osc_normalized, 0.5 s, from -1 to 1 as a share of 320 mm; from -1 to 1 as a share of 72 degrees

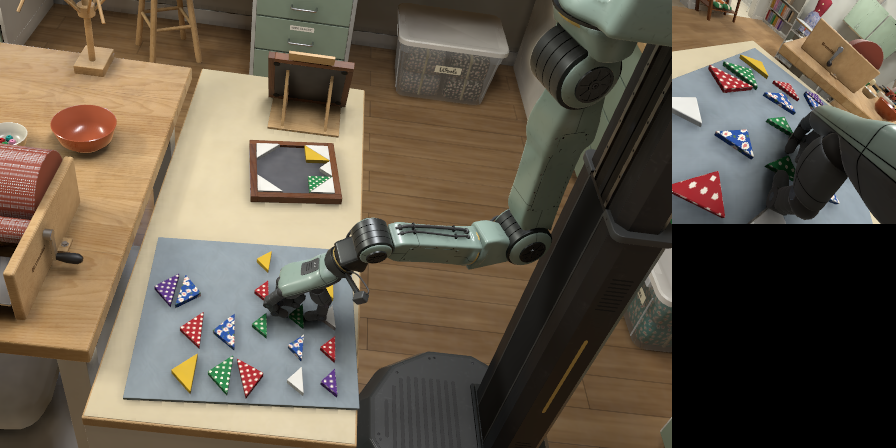R 487 117 12, 0 0 -100, 100 0 0, 18, tips 22 31 128, 23 82 130, 8 52 90, -13 49 80. Base. Camera 514 1056 1169, -6 -73 -68, -99 -4 13

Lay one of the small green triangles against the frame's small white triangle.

[0.000, 0.000, 0.000, 0.000, 0.000, 0.000, 0.76, 0.001, 0.001, -0.001, 0.001, -0.011, -0.001, 0.001, 0.000, -0.003, 0.000, 0.000, 0.000, 0.000, 0.000, 0.000]
